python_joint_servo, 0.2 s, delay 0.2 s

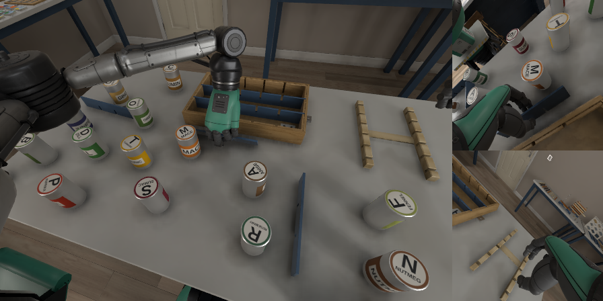R joints 103 76 -84 113 -104 64 -151, 537 -290 975, 1 -1 -100, 98 20 1, 40, tips 15 19 124, 24 74 126, 6 75 125, -10 41 66, -21 39 59. L joints 90 39 -85 90 99 -102 -128, 486 159 852, 28 -1 -96, 96 0 28, 13, tips 15 -33 124, 23 -61 126, 6 -61 126, -10 -40 66, -21 -39 60. Torso joints 204. Base. Head 17 43. Camera 153 24 1243, 57 21 -79, 29 -96 -5
right.servo_j([1.793, 1.324, -1.472, 1.974, -1.818, 1.118, -2.643])
right.gripper.move(0.040)
right.move_thumb(0.015, 0.019, 0.124)
right.move_index(0.024, 0.074, 0.126)
right.move_middle(0.006, 0.075, 0.125)
right.move_ring(-0.010, 0.041, 0.066)
right.move_little(-0.021, 0.039, 0.059)
left.servo_j([1.570, 0.677, -1.476, 1.573, 1.723, -1.780, -2.230])
left.gripper.move(0.013)
left.move_thumb(0.015, -0.033, 0.124)
left.move_index(0.023, -0.061, 0.126)
left.move_middle(0.006, -0.061, 0.126)
left.move_ring(-0.010, -0.040, 0.066)
left.move_little(-0.021, -0.039, 0.060)
torso.move(0.204)
base.move(0.000, 0.000, 0.000)
head.move(0.298, 0.751)

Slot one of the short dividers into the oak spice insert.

right.gripper.move(0.041)
right.move_thumb(0.015, 0.020, 0.124)
right.move_index(0.024, 0.074, 0.125)
left.gripper.move(0.000)
left.move_thumb(0.015, -0.039, 0.124)
left.move_index(0.023, -0.053, 0.126)
left.move_middle(0.006, -0.053, 0.126)
head.move(0.296, 0.748)
